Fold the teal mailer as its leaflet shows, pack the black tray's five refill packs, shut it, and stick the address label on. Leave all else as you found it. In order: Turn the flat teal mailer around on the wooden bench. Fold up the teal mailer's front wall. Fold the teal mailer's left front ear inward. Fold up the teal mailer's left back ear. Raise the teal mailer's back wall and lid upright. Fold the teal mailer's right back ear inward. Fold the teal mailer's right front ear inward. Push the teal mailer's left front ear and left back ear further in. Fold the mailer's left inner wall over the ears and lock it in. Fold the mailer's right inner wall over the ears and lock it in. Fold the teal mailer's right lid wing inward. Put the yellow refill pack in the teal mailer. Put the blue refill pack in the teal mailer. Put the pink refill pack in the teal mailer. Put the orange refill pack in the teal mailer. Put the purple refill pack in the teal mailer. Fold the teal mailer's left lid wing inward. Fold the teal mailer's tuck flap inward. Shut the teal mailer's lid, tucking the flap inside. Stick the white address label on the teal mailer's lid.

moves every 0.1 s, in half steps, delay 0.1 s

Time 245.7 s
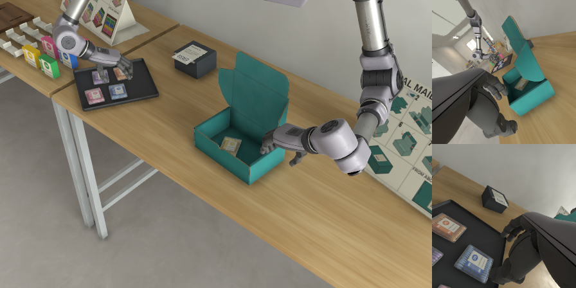C543 R411753615517598504594482528065t515507624i524586625m505587625r486587622l464586610e418654639 L541734495482597519567526430052t515487624i523420626m505420625r486419622l465419609e607699530

hold
hold
hold
R496524515498498511500
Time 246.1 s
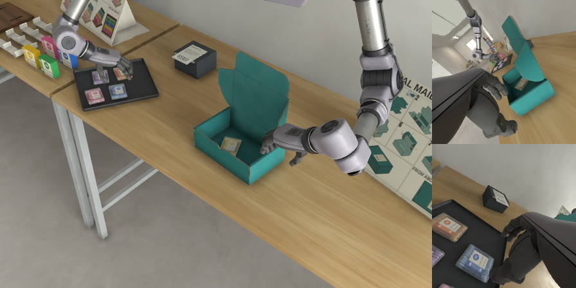C543 R411754615517598504594483528065t515507624i524586625m505587625r486587622l464586610e418654639 L541734495482597519567526430052t515487624i523420626m505420625r486419622l465419609e607699530

R494550529497498522500
R498560528495498524500
R500562520494498519500
R499552508495500511500
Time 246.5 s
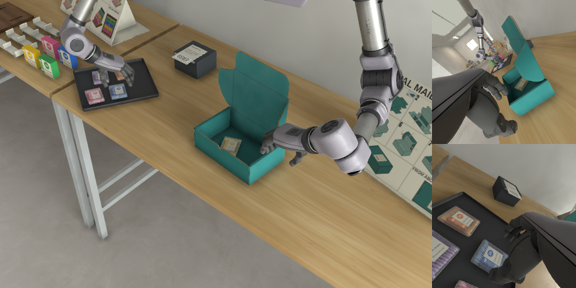C543 R410766620502600501595498530065t515507624i524586625m505587625r486587622l464586610e423658641 L541734495482597519567526430052t515487624i523420626m505420625r486419622l465419609e607699530

R501536502
R500518500
hold
hold
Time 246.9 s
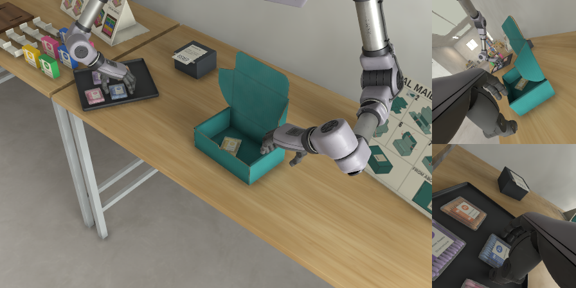C543 R410771620500600500595500530065t515507624i524586625m505587625r486587622l464586610e425663640 L541734495482597519567526430052t515487624i523420626m505420625r486419622l465419609e607699530

R500500500
Rt500503500i500497500m500498500r500498500l500499500
Rt500506500i499494500m500495500r500495500l501495500
Rt500509500i499491500m500491500r501492500l502492500
Rt500505500i499494500m500490500r501490500l502491500
Rt500499500i500500501m500495500r500495500l501497500
